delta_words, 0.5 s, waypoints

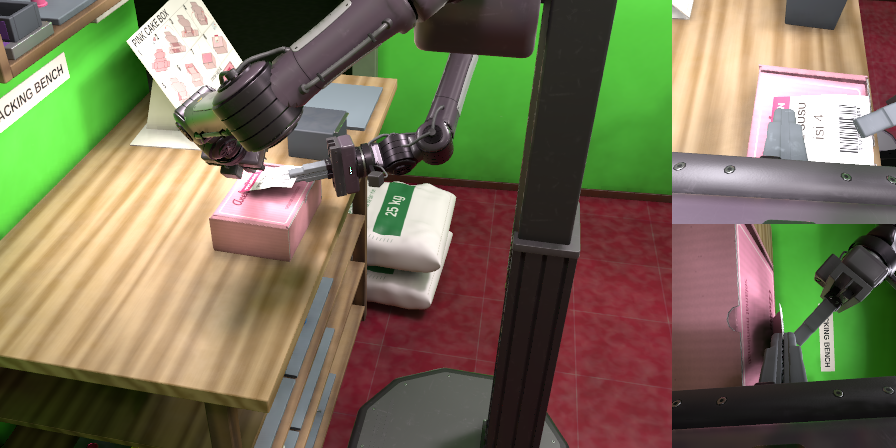R -94 772 1271, -98 10 -19, -10 -99 -1, 0. L -183 758 1285, 18 71 68, 97 0 -24, 0. Base. Camera 1710, -1 57 82, 100 2 0

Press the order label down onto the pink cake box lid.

R right 3 down 11 cw 1 open 12 L right 3 down 36 near 1 ccw 1 B500500500
